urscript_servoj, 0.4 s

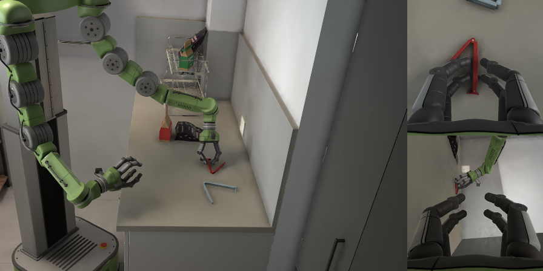R joints 12 7 -5 71 127 -108 -70, 479 -28 132, 24 97 4, 2 -5 100, 35, tips 18 -25 147, 18 26 147, -18 25 146, -18 -25 146. L joints 28 30 15 35 55 -90 31, 617 347 24, 30 -37 -88, -78 -63 0, 16, tips 18 16 146, 18 -16 147, -18 -17 146, -18 18 146. Torso joints 843. Base. Camera 1336 -1136 1086, -40 78 -49, 86 50 9
servoj([0.2156, 0.1223, -0.0822, 1.2386, 2.2240, -1.8914, -1.2279]) # right
rq_move(185) # right
set_thumb([0.018, -0.025, 0.147]) # right
set_index([0.018, 0.026, 0.147]) # right
set_middle([-0.018, 0.025, 0.146]) # right
set_ring([-0.018, -0.025, 0.146]) # right
servoj([0.4840, 0.5211, 0.2531, 0.6119, 0.9642, -1.5679, 0.5432]) # left
rq_move(223) # left
set_thumb([0.018, 0.016, 0.146]) # left
set_index([0.018, -0.016, 0.147]) # left
set_middle([-0.018, -0.017, 0.146]) # left
set_ring([-0.018, 0.018, 0.146]) # left
set_torso([0.843])
set_base([0.000, 0.000, 0.0000])

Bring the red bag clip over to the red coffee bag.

rq_move(184) # right
set_thumb([0.018, -0.025, 0.146]) # right
servoj([0.4844, 0.5212, 0.2522, 0.6122, 0.9649, -1.5664, 0.5407]) # left
rq_move(250) # left
set_thumb([0.018, 0.009, 0.146]) # left
set_index([0.018, -0.008, 0.147]) # left
set_middle([-0.018, -0.011, 0.146]) # left
set_ring([-0.018, 0.013, 0.146]) # left
set_base([0.000, 0.000, 0.0001])
